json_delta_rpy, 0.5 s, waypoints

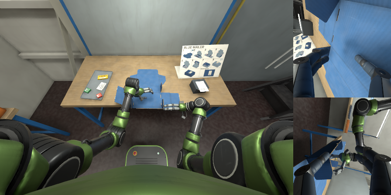R 409 -140 906, -2 99 -14, -29 13 95, 64, tips 0 -40 146, 12 41 147, -12 41 147. L 569 -16 847, 25 -70 -67, -21 64 -74, 65, tips 0 41 145, 12 -41 147, -12 -41 147. Base. Head 0 58. Camera 97 -2 1556, 53 0 -85, 0 -100 0

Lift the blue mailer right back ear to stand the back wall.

{"right": {"position": {"x": 132.9, "y": -29.2, "z": -0.2}, "rotation": {"roll": -6.2, "pitch": -6.9, "yaw": -2.4}, "grip": 0.24, "thumb": {"thumb_x": 0.0, "thumb_y": 23.4, "thumb_z": -3.9}, "index": {"index_x": 0.0, "index_y": -20.1, "index_z": -1.9}, "middle": {"middle_x": 0.0, "middle_y": -20.1, "middle_z": -1.9}}, "left": {"position": {"x": -0.5, "y": 2.2, "z": -12.6}, "rotation": {"roll": -0.1, "pitch": 0.1, "yaw": -0.1}, "grip": 0.78, "thumb": {"thumb_x": 0.0, "thumb_y": 33.5, "thumb_z": -4.8}, "index": {"index_x": 0.0, "index_y": -0.6, "index_z": -0.6}, "middle": {"middle_x": 0.0, "middle_y": -0.6, "middle_z": -0.6}}, "base": {"forward": 0.1, "left": 0.0, "turn_left": 0.0}}
